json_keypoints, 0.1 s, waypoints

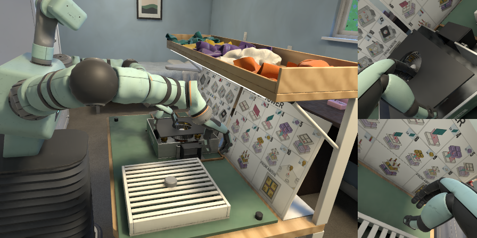R 610 -341 145, 0 0 -100, 97 -26 0, 25, tips 13 21 104, 18 58 105, 3 59 105. L 517 -40 96, -6 0 -100, -100 -3 6, 62, tips 12 -1 104, 18 -77 106, 4 -76 105. Base. Camera 296 -978 521, 27 89 -37, 96 -27 4
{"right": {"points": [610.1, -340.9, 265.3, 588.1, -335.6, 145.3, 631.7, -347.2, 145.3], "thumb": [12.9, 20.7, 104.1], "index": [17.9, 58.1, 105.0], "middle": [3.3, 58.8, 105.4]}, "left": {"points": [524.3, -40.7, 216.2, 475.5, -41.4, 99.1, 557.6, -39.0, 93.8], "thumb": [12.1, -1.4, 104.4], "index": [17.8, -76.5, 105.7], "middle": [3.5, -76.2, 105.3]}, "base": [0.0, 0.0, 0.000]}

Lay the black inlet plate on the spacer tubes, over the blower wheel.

{"right": {"points": [610.0, -340.9, 265.3, 588.1, -335.8, 145.3, 631.7, -347.3, 145.3], "thumb": [12.6, 21.4, 104.1], "index": [17.9, 57.9, 105.0], "middle": [3.3, 58.6, 105.4]}, "left": {"points": [525.1, -40.3, 215.6, 484.2, -40.9, 97.9, 551.3, -38.7, 93.8], "thumb": [12.1, -4.4, 104.4], "index": [17.8, -74.5, 105.7], "middle": [3.5, -75.1, 105.3]}, "base": [-0.1, -0.1, -0.001]}
